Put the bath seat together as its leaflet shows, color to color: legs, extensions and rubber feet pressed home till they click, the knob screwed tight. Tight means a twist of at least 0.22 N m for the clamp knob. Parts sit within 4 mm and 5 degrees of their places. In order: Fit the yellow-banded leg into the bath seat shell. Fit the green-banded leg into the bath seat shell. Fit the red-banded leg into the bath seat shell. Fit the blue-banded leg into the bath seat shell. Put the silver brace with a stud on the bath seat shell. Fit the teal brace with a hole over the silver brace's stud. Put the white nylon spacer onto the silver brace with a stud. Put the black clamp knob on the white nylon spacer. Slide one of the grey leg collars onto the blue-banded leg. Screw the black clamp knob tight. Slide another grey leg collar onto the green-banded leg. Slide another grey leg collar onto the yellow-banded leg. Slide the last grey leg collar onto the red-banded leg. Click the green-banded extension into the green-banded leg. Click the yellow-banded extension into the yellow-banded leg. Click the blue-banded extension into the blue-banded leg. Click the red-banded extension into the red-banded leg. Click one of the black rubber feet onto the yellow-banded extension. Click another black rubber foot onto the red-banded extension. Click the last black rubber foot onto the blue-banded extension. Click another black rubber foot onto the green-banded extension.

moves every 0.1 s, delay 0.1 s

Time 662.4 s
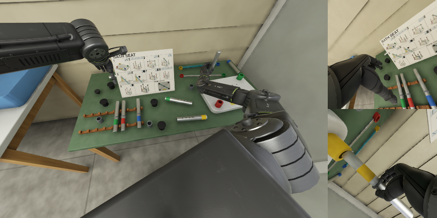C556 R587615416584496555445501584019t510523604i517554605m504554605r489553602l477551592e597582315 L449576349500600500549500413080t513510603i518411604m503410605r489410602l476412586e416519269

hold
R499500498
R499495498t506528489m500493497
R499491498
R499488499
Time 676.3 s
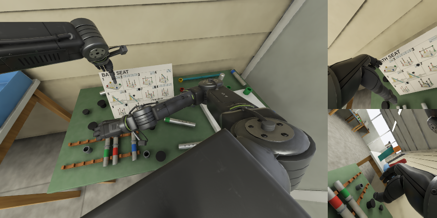C556 R446610287458590505414462465036t513515604i517564605m503564605r489564602l477566592e550583332 L449576349500600500549500413080t513510603i518411604m503410605r489410602l476412586e416519268

R468529485492500475500
R467535496494504475500
R466544508496507476500
R465551518497508479500
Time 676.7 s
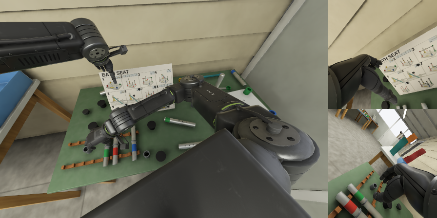C556 R437620286480598500407481469036t513515604i517564605m503564605r489564602l477566592e532579331 L450576349500600500549500413080t513510603i518411604m503410605r489410602l476412586e416519268

R467556526499509482500
R470558530500509487500e465508482
R476551529501507491500
R482542524501505494500
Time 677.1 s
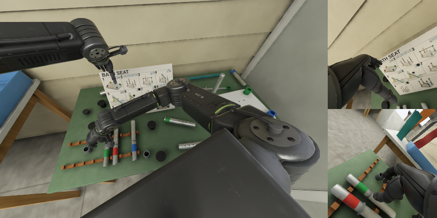C556 R428637294498600499403497478036t513515604i517564605m503564605r489564602l477566592e520581326 L450576349500600500549500413080t513510603i518411604m503410605r489410602l476412586e416519268

R489526516
R495514509501502499500
hold
hold
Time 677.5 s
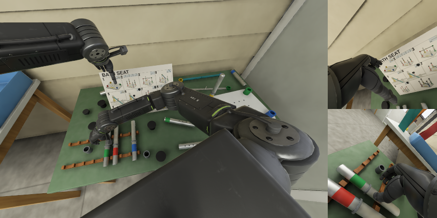C556 R425644298500600500402500480036t513515604i517564605m503564605r489564602l477566592e517582324 L450576349500600500549500413080t513510603i518411604m503410605r489410602l476412586e416519268

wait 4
R501500499
hold
hold
R502507500
R502513501
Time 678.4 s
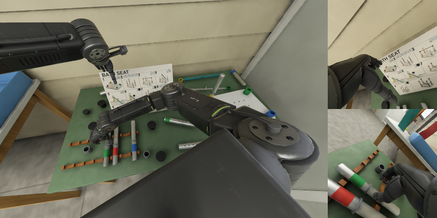C556 R425644298500600500402500481036t513515604i517564605m503564605r489564602l477566592e517583324 L450576349500600500549500413080t513510603i518411604m503410605r489410602l476412586e416519268

R503520501
R502522501
R502522500
R502520499
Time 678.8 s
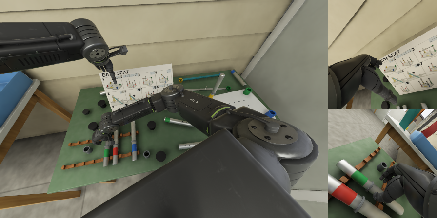C556 R426650299500600500402500481036t513515604i517564605m503564605r489564602l477566592e518586322 L450576349500600500549500413080t513510603i518411604m503410605r489410602l476412586e416519268

R501516499
R501512499
R501508499
hold
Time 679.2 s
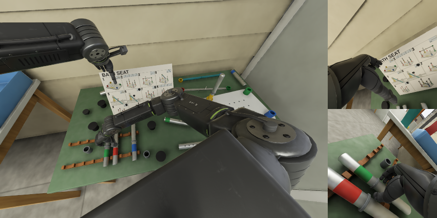C556 R426655299500600500402500480036t513515604i517564605m503564605r489564602l477566592e517588321 L450576349500600500549500413080t513510603i518411604m503410605r489410602l476412586e416519268

hold
hold
Rt500502500i500498500m500497499r500497500l500498500
Rt500505500i500496500m500495499r500495500l500496500
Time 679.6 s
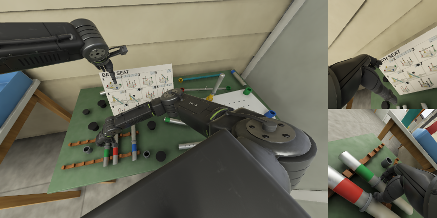C556 R426656298500600500402500480036t513515604i517564605m503564605r489564602l477566592e517588320 L450576349500600500549500413080t513510603i518411604m503410605r489410602l476412586e416519268

Ri500496500m500495500r500495500l500496500
Rt500504500i500496500m500496500r500495500l500496500
Rt500503500i500496500m500496500r500495500l500495500
Rt500503500i500496500m500495500r500495500l500495500
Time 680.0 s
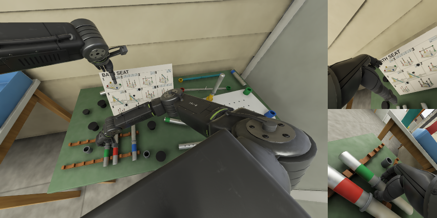C556 R426656298500600500402500481025t513520604i517559605m503558605r489558602l477561592e517588320 L450576349500600500549500413080t513510603i518411604m503410605r489410602l476412586e416519268

Rt500503500i500496500r500495500l500495500
Rt500499500i500496500m500501500r500499500l500495500
Ri500496500l500495500
Rt500502500i500501500m500499500r500499499
